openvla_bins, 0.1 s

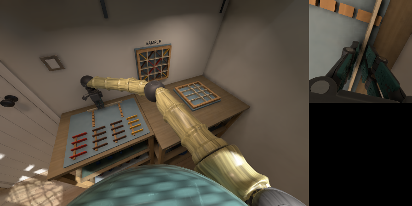R -449 24 859, 0 72 70, -42 -63 65, 17. Base. Camera 1460, 0 -71 -70

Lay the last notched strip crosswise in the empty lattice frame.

128 128 128 128 128 128 0 128 128 128
